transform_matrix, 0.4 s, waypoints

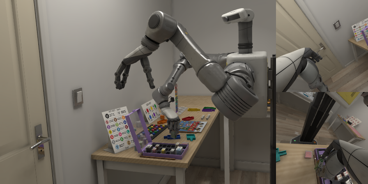R 453 -134 84, 5 -7 -100, -78 61 -8, 18, tips 15 26 134, 16 72 135, 7 49 68, -11 46 60. L 393 515 455, 0 0 -100, -100 0 0, 104, tips 9 10 133, 25 -112 135, 7 -113 135, -11 -113 131. Base. Camera -41 1554 609, 38 -91 -16, -93 -37 -6
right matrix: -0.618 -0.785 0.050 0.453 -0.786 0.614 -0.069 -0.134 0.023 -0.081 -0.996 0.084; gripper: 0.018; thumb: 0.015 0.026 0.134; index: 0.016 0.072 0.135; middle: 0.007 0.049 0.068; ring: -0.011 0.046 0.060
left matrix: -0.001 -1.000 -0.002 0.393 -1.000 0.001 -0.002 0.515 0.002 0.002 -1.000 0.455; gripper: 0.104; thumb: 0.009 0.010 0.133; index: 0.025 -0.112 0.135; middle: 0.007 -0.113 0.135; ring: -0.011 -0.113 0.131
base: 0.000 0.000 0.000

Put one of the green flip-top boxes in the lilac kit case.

right matrix: -0.901 -0.420 0.107 0.445 -0.432 0.890 -0.145 -0.075 -0.035 -0.177 -0.984 0.094; gripper: 0.003; thumb: 0.015 0.039 0.131; index: 0.018 0.061 0.132; middle: 0.007 0.048 0.068; ring: -0.011 0.045 0.060
left matrix: -0.001 -1.000 -0.002 0.394 -1.000 0.001 -0.001 0.515 0.001 0.002 -1.000 0.455
